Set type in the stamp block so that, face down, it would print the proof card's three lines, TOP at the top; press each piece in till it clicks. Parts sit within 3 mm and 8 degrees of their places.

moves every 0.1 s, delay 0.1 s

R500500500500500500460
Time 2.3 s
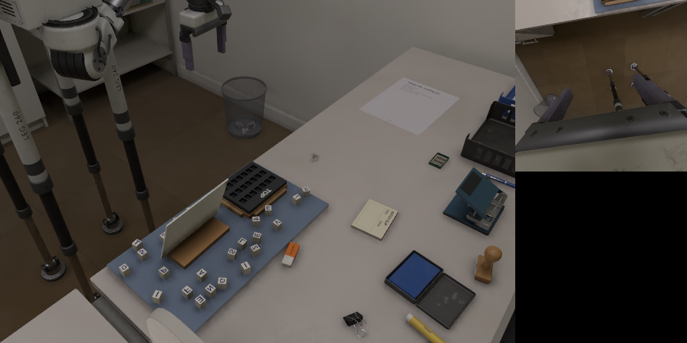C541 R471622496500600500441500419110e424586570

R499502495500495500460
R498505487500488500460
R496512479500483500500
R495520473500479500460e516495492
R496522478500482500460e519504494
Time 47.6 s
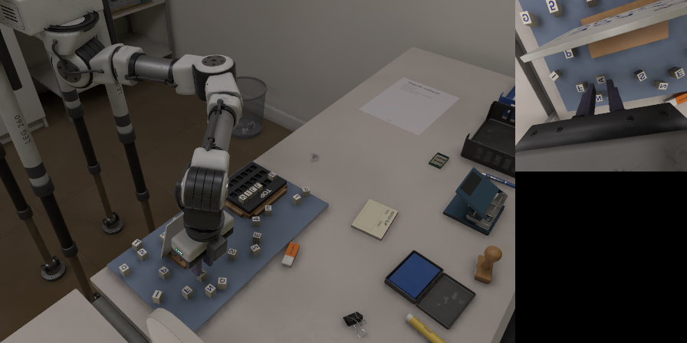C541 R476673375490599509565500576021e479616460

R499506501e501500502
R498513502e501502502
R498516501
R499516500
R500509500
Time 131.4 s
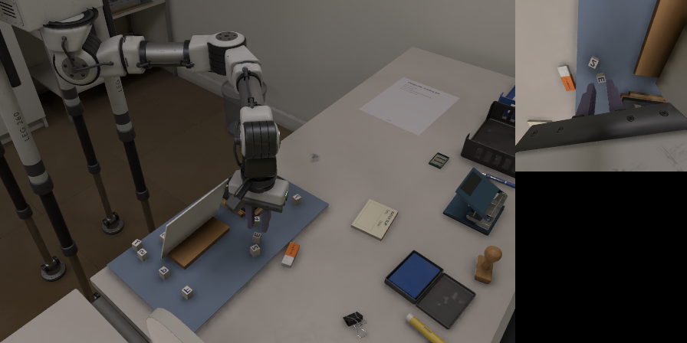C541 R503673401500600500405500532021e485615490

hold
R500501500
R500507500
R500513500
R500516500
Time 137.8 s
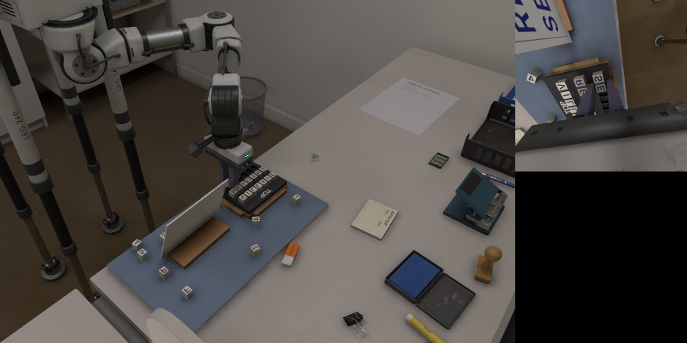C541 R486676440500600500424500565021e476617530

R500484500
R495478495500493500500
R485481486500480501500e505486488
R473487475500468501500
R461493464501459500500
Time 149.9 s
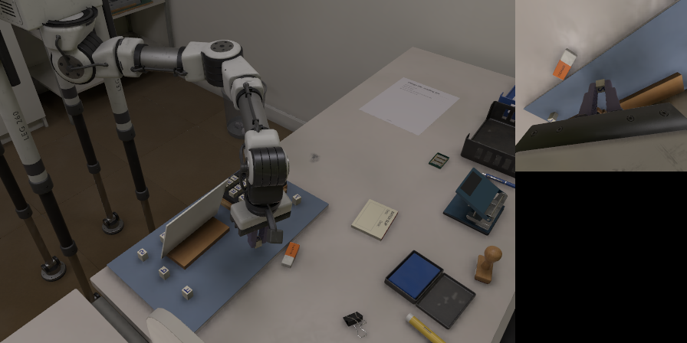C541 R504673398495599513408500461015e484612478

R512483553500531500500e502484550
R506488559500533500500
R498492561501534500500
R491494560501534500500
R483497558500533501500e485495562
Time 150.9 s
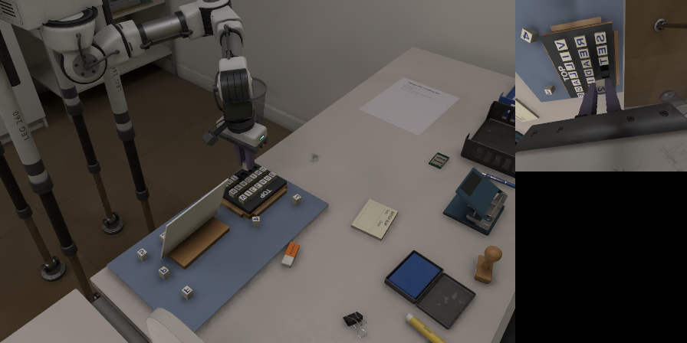C541 R495669449509599510424500565015e474607532

R497503502
hold
hold
R501505500
R501510500
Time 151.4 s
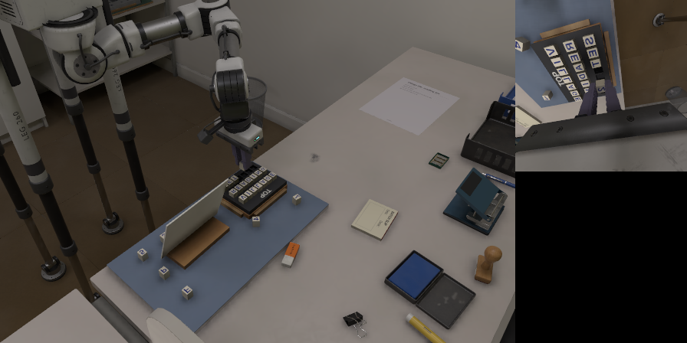C541 R495670450509599510425500566015e474608533

R501511500
R500509500
R500508500
R500507500
R500506500
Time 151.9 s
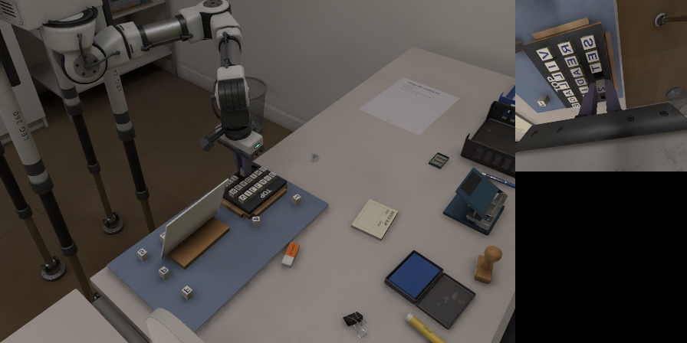C541 R495675450509599510425500566015e474610533

R500505500
hold
hold
R500504500
R500507500
R500508500
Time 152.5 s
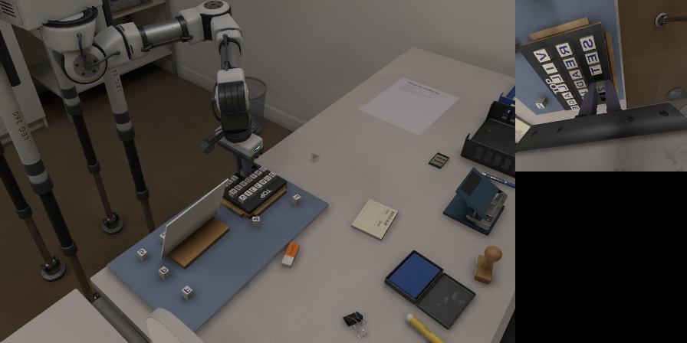C541 R495676450509599510425500566015e474611532

R500508500
R500509500
R500508500
R500505500
R500502500
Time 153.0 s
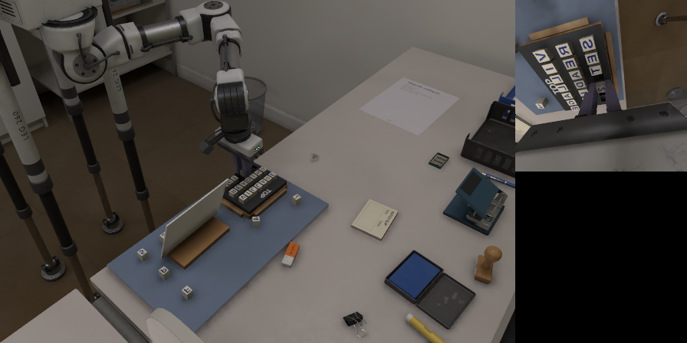C541 R495676450509599511425500566015e474611532

R500501500
hold
hold
R500501500500500500510
R500501500500500500506
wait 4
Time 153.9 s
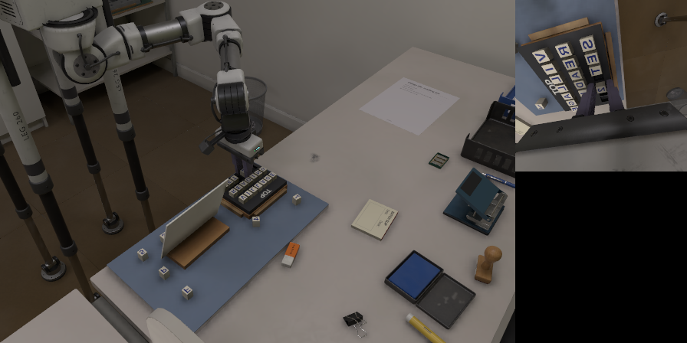C541 R495676450509599511425500566021e474612532

R500494500
R500484500e499489500
R506479496501496499500e502485494
R516480489503489498500e508485481
R526487476505482497500e516489461
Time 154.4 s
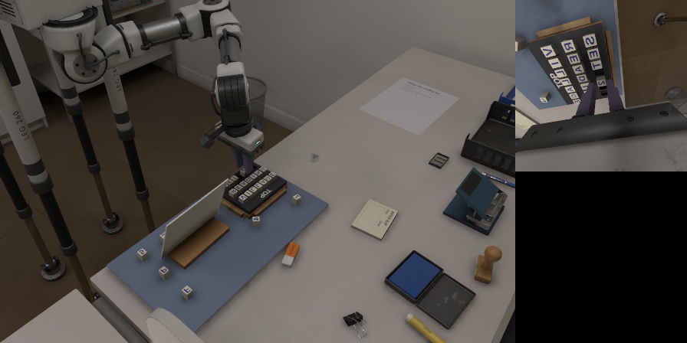C541 R498669447510599513420500560021e476606529

R537494462507475496500e521492441
R534501451508471497500e521498425
R520505444509470497500e515502418
R501509446509473497500e507499422
R484510454508477498500e500497436
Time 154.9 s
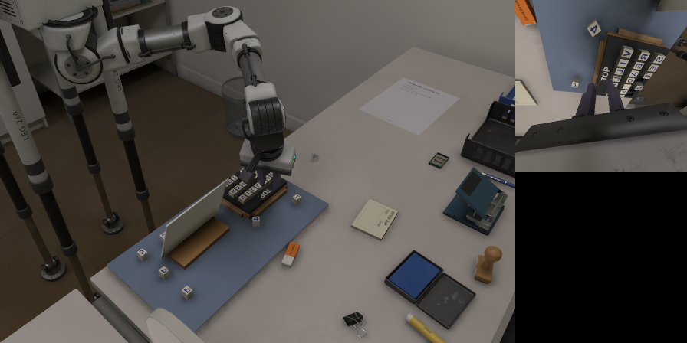C541 R510669422503595532401499513021e484605490

R478509468505483499500e498501458
R482509482503490500500e498504478
R490507492501495500500
R496503497500498500500
hold
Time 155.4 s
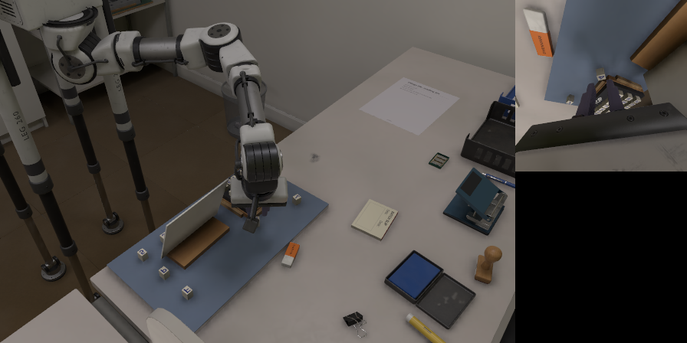C541 R502673412498593537400500494021e483606477

hold
hold
R500507500
R499513501
R499515501
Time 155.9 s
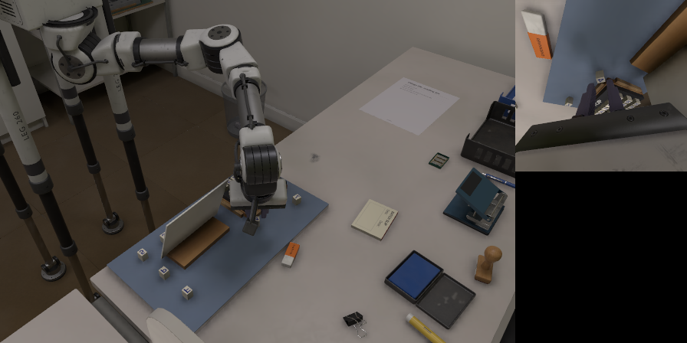C541 R502675412498593537400500494021e483607478

R500512500
R500509500
R500505500
R500502500
hold
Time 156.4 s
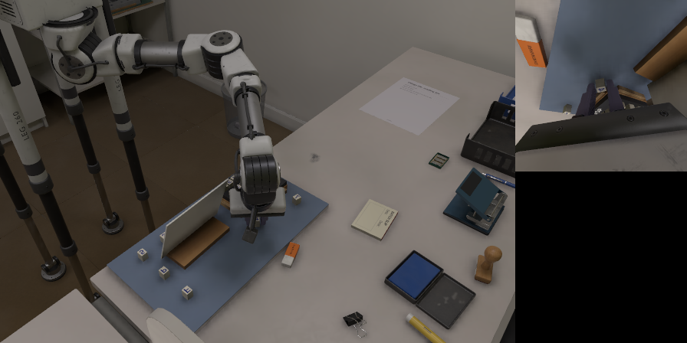C541 R502680412498593537400500494021e483610477

hold
R500500500500500500479
hold
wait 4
R500498500500499500500
R501489501500496500500
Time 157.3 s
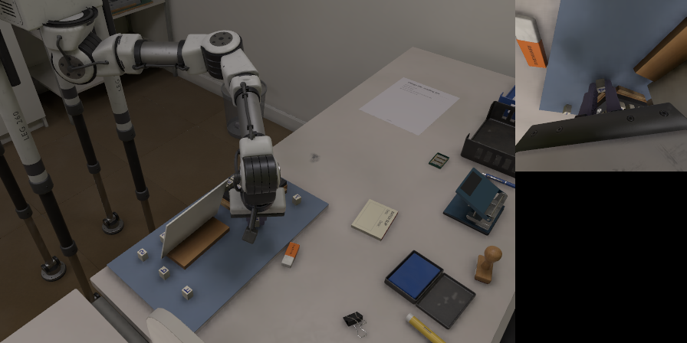C541 R502679412497593537400500494015e483610477

R504479504500489500500e499487503
R508475514500474500500e500485511
R511477523500460500500e500481518
R510483530500453500500e500485530
R506489533500450500500e500491539
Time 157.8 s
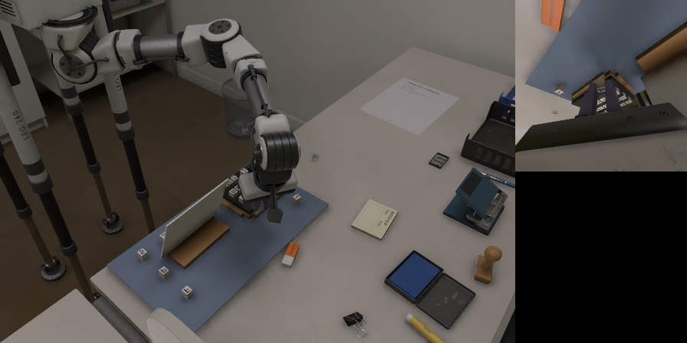C541 R506668421479593530418500442015e483602486

R501494534500449501500e498496548
R497496535500449501500e495497554
R493498535500450501500
R490500534500450500500
R488502532500449500500
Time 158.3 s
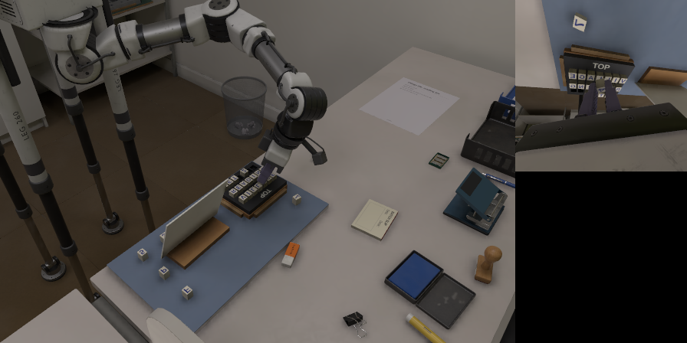C541 R505666438463593503491500400015e479599517

R487503531500450501500
R488503526500455501500e471489551
R489503520500461501500e472485539
R493503513500472501500
R497503506500483500500
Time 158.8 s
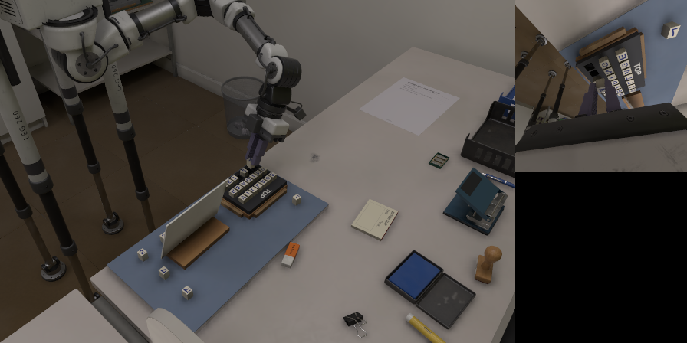C541 R498668453473593473571500429015e465594542

R499502502500492500500
hold
hold
hold
R500505500
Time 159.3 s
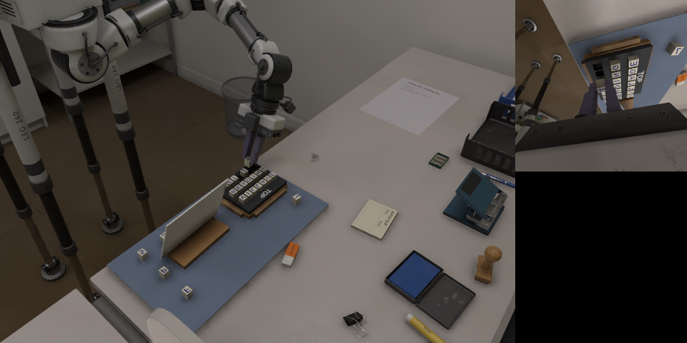C541 R498669453475593471576500434015e464594544

R501510500
R501511500500501500500
R500509500
R500507501
R500506500
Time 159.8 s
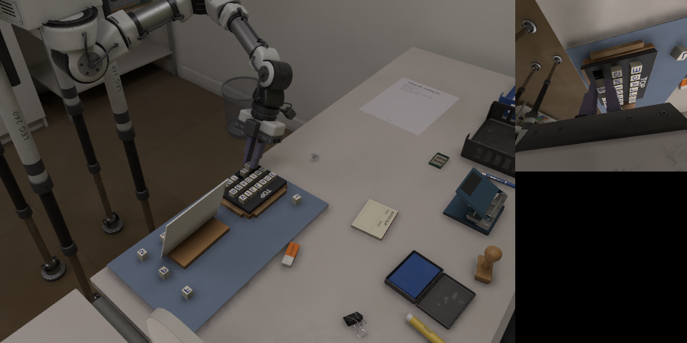C541 R498674454475593472575500434015e465597543

R500506500
R500505500
R500503500
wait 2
R500504500
R500507500
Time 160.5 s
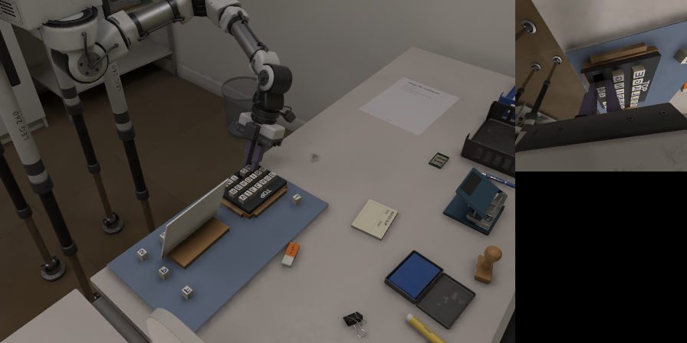C541 R498675453475593472575500434015e465598543

R500508500
R500508499
R500509499
R500508500
R500505500
R500502500e500495498
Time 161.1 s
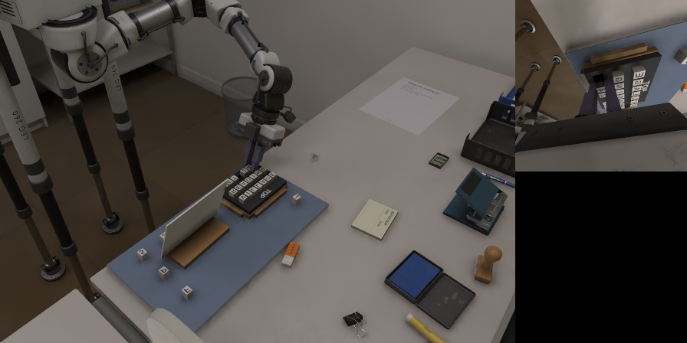C541 R498675453475592471575500434015e465598544

R500501499
hold
hold
R500501500500500500510
R500501500500500500506
hold
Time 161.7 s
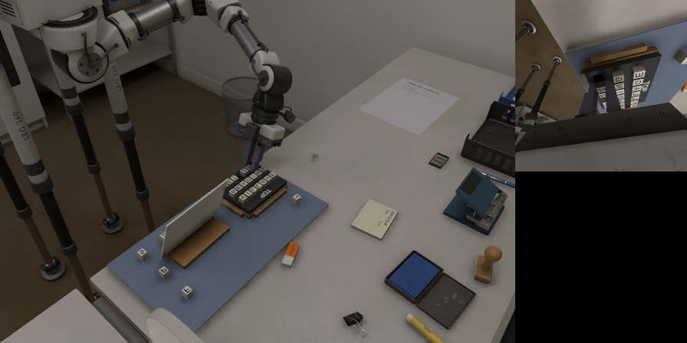C541 R498675453475593472575500434015e465597543

hold
hold
hold
R500494500
R500484500
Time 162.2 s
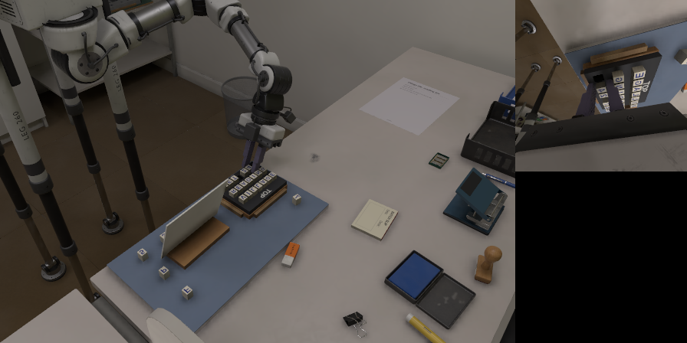C541 R498674453475593472575500434021e465597543

R503479498501507499500
R508481494503519497500
R516487487505532494500e521496467
R524493481505543492500e527499454
R529498477504549490500e526504451
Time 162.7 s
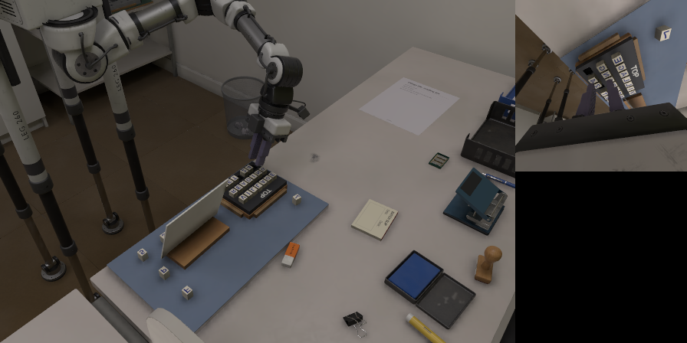C541 R505666448474596489538500408021e472594530

R531502476502551489500e521506454
R532504475500551488500e516508461
R532507475498550488500e512509468
R529509477496548490500e509511476
R525510481495543492500e506513486
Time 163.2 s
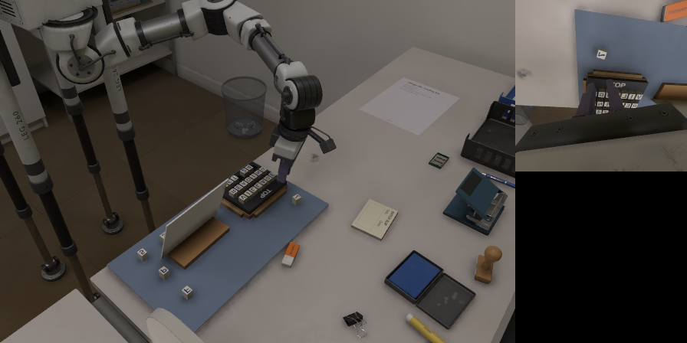C541 R521669435492600504447500415021e481599510

R517510487495533493500e503509495
R510510493496522495500
R504507497498512498500
R501503499499505499500
hold
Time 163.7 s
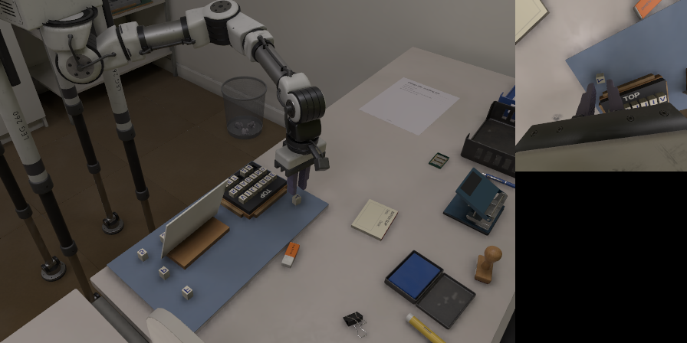C541 R526673431500600500420500440021e482603509

hold
hold
R500507501
R500514501
R500516501
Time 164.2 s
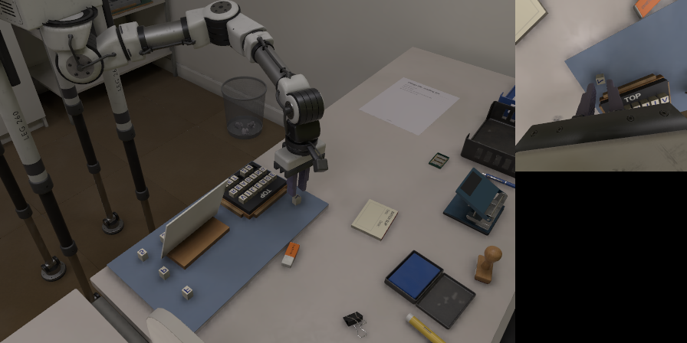C541 R526675431500600500420500440021e482605509

R500514500
R500510500
R500506500
hold
hold
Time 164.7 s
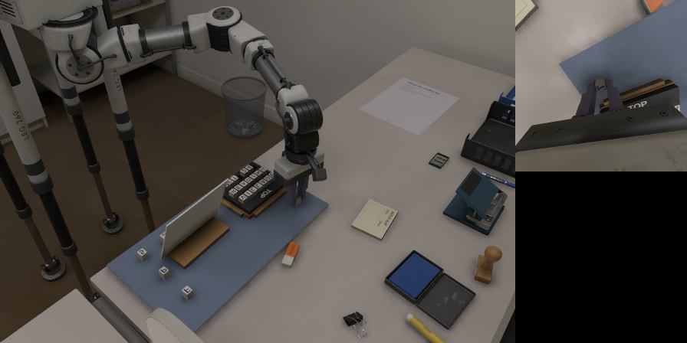C541 R526680431500600500420500440021e482607509

hold
R500500500500499500479
hold
hold
hold
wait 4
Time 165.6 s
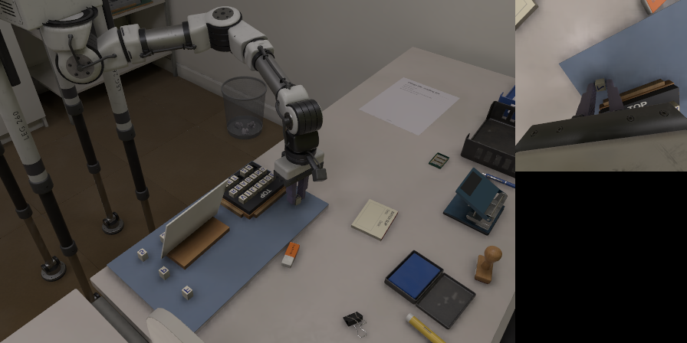C541 R526680431500600500420500440015e482607509

hold
hold
R500495500500502500500
R499485501500504500500e499490500
R494478507500513500500e496486509
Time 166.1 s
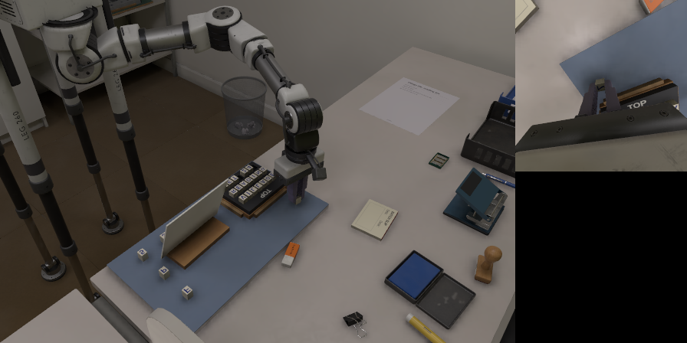C541 R526676432500600500417500444015e482605509

R485474516500527500500e492486522
R476477525500538500500e489489532
R470483530500543500500e485490538
R467489533500545501500e483495540
R466494534501546501500e481498540
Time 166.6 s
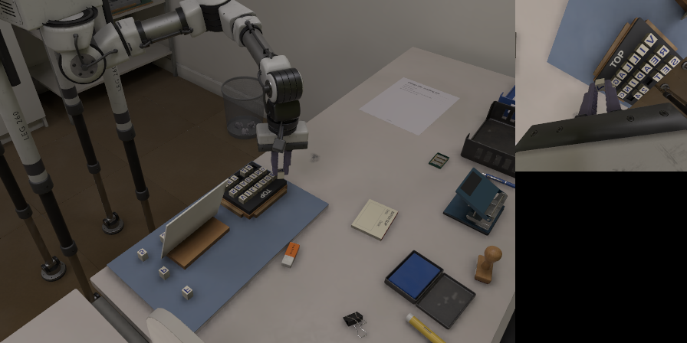C541 R511666447500600500401500516015e475600527

R470499531500543500500e482502535
R476503525500537500500e484504529
R483506517500528501500e490505517
R490508509501518501500
R496506504500510500500
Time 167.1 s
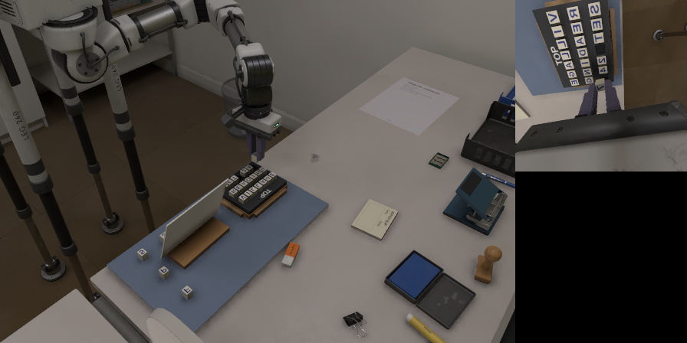C541 R501669457500600500424500565015e468601540

R499503501500504500500
hold
hold
hold
R500505501
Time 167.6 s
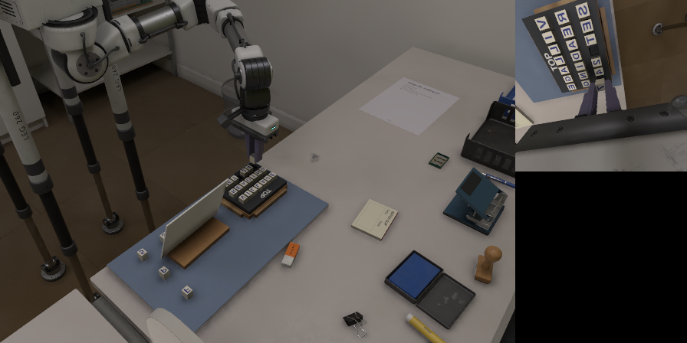C541 R501669457500600500425500566015e468602541

R499510501
R499511500
R500509499
R500507499
R500506500
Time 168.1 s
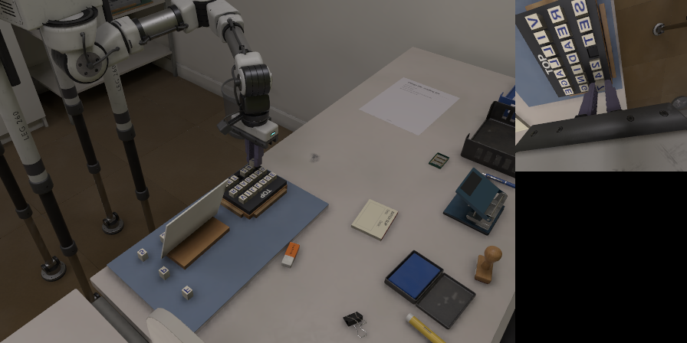C541 R501674457500600500425500566015e469605541

R500506501
R500506500
hold
hold
R500504500
R500507500
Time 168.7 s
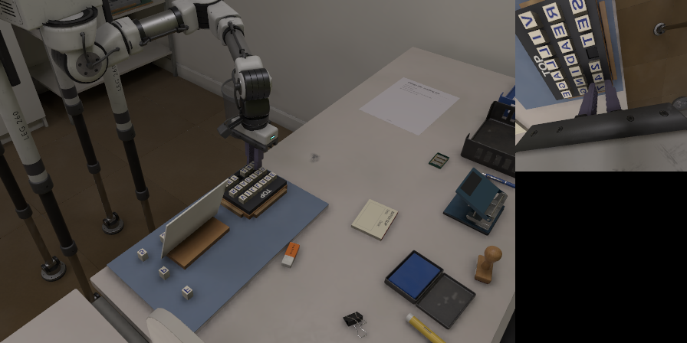C541 R501676457500600500425500566015e469606541

R500508500
R500509500
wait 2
R500505500
R500502500e500497499
R500501500
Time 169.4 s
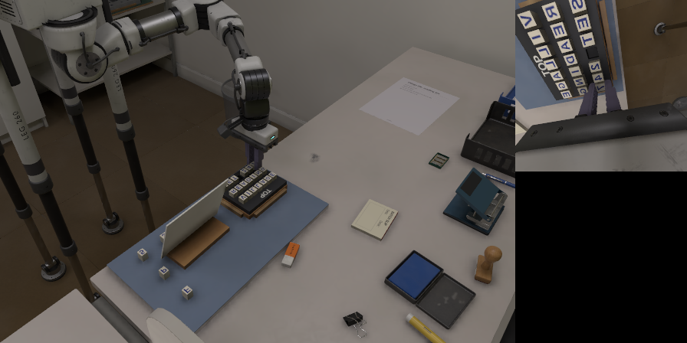C541 R501676457500600500425500566015e469606541

hold
hold
R500501500500499500510
R500501500500499500506
R500501500500500500500
hold
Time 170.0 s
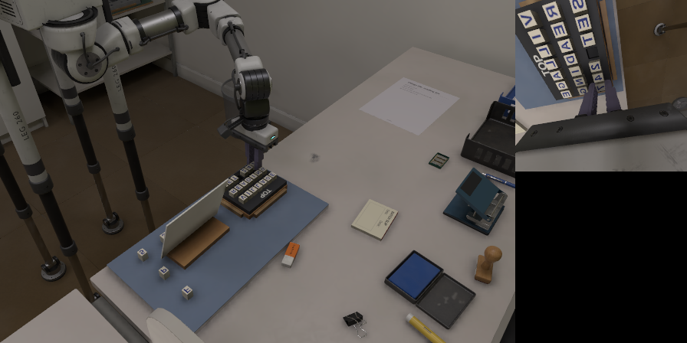C541 R501676457500600500425500566017e469605541

hold
hold
R500496500
R500491500
R500484500
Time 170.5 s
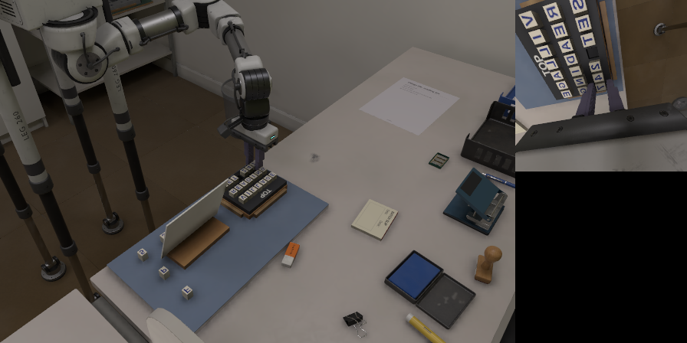C541 R501674457500600500425500566021e469605541

R500479500
R500477500
R500477500e497486500
R500482500
R500492500
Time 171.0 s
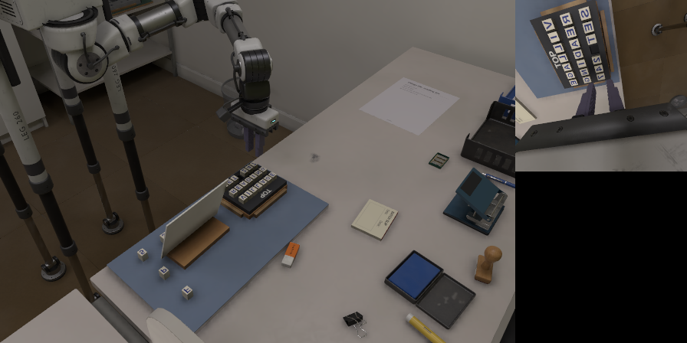C541 R501663457500600500425500566021e467599541

hold
hold
hold
R497490501500500500540
R491479503500500500540
R477470509500500500540
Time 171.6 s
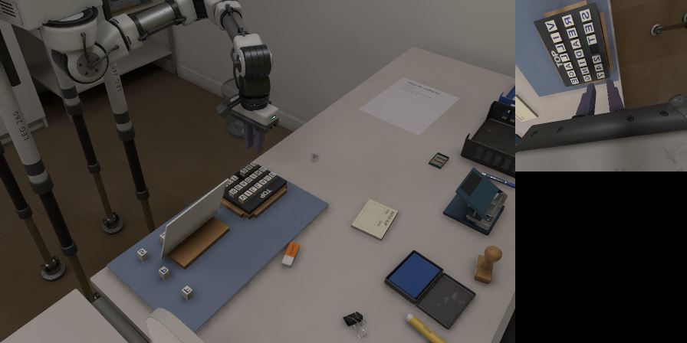C541 R500658457500600500425500566028e466597542

R463465514500500500540e478479519
R455464517500500500540e472477523
R452468518500500501540e471482523
R455474517501500501539e473487521
R462480515e477491517
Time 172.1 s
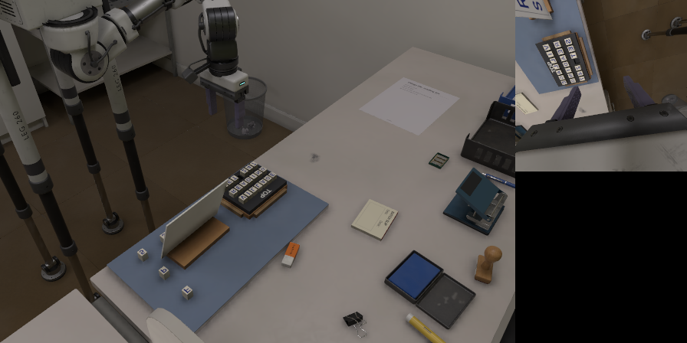C541 R477640466501600500425500566100e452587553

R473487510e484495512
R483493506e490497507
R492497503
hold
hold
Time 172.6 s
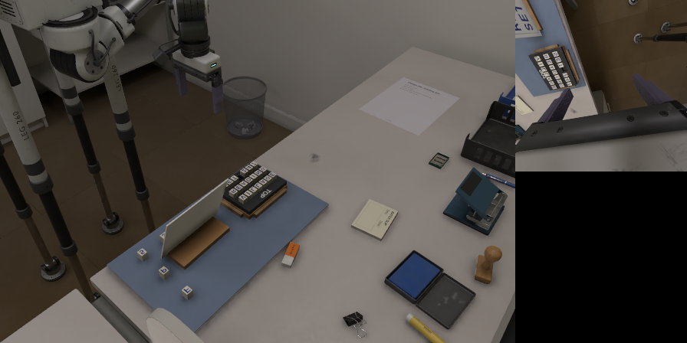C541 R468636469500600500425500566110e447585557

hold
hold
hold
hold
hold
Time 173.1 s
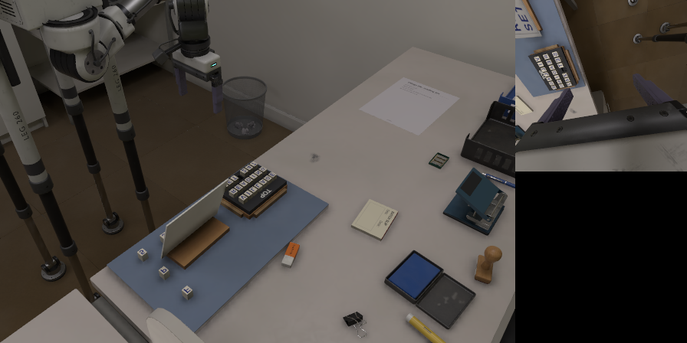C541 R469636469500600500425500566110e447586557

hold
hold
hold
hold
hold
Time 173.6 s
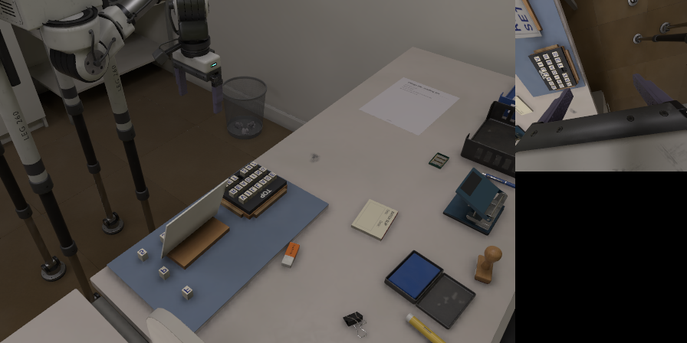C541 R469636469500600500425500566110e447586557

done
